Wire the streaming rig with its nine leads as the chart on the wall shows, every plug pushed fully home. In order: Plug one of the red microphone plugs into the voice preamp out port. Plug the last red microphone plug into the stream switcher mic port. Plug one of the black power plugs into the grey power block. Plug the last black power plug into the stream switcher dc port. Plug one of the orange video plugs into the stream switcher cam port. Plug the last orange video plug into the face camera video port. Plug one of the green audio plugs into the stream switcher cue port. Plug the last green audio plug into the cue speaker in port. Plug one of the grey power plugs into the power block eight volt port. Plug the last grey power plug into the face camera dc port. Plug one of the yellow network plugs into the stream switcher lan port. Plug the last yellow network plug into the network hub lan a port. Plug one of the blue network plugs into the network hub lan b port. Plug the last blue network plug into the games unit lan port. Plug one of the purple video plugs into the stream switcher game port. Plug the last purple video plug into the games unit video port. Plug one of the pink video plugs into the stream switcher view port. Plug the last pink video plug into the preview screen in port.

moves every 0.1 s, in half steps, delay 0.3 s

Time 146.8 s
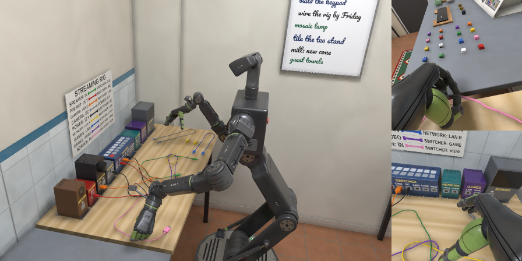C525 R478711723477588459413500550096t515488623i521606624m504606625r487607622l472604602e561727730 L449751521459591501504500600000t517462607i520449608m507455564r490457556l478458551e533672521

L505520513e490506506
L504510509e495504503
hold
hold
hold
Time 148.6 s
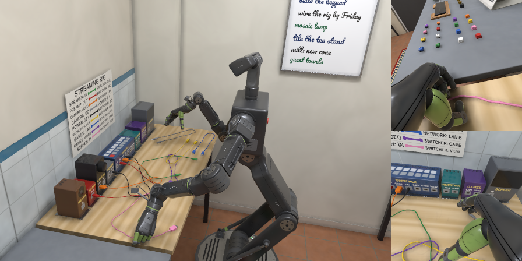C525 R478711723477588459413500550096t515488623i521606624m504606625r487607622l472604602e561727730 L450757526459591501504500600014t517474606i517433608m507457574r490459564l478460559e530676523

L504474511
L506472512
L504474509500502500500
L503478507
L503470513500508500500
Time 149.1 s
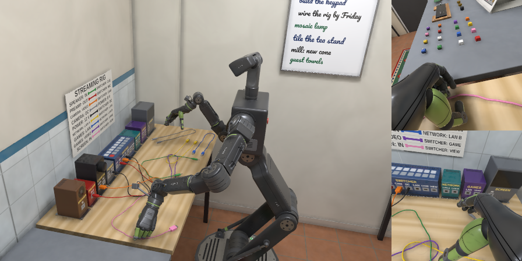C525 R478711723477588459413500550096t515488623i521606624m504606625r487607622l472604602e561727730 L451753528459591501504500600014t517474606i517433608m507457574r490460566l478460559e531674522

L506460518500516500500
L508454520500524498500
L507456522501530496500
L507460522499532498500
L506464520499530498500
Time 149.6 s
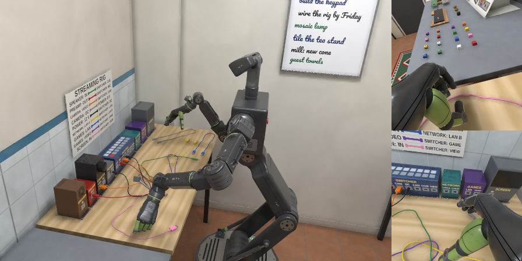C525 R478711723477588459413500550096t515488623i521606624m504606625r487607622l472604602e561727730 L451745531460591504510500600014t517474606i517433608m507457574r490460566l478460559e533670520

L505472515500522498500
L504480511500514498500
L503488507500508500500
hold
hold
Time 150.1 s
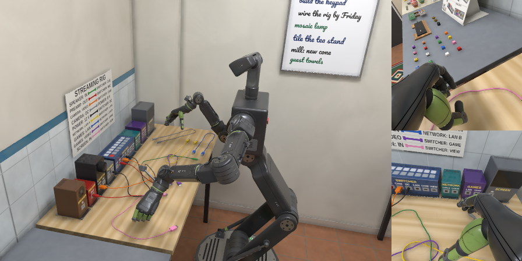C525 R479711723477588459413500550096t515488623i521606624m504606625r487607622l472604602e561727730 L452736537465593513535500594014t517474606i517433608m507457574r490460566l478460559e538662518

hold
Lt500500501i500499502
Lt500506509i498491511
Lt500519517i497477517
Lt499531516i498470513
Lt500531507i500476504
Lt498519500i501485499
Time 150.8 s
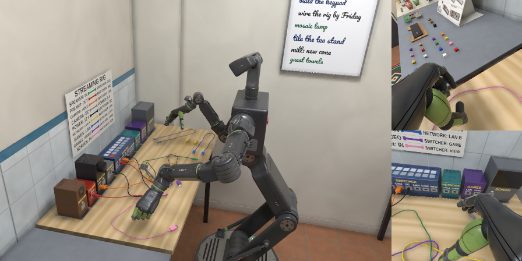C525 R478711723477588459413500550096t515488623i521606624m504606625r487607622l472604602e561727730 L453735537465593515538500592021t518477612i516427616m507457574r490460566l478460559e539660517

Lt498509498
hold
hold
hold
hold
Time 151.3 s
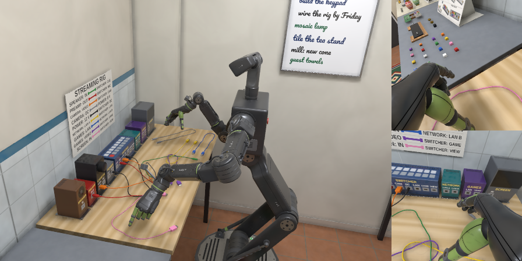C525 R478711723477588459413500550096t515488623i521606624m504606625r487607622l472604602e561727730 L453735537465593515538500592072t515512623i515395624m507457574r490460566l478460559e539660517

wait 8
L507496514500508500500t500493502i500512502
L512496527500514500500t500488502i500518502
L518496545498522500500i500516501
L521494558498530500500t500489500i500511500
L523494567500536500500t500491499i500511500
L525494569500538500500t500492499i500512500
L525496569499538498500t500490500i500511500
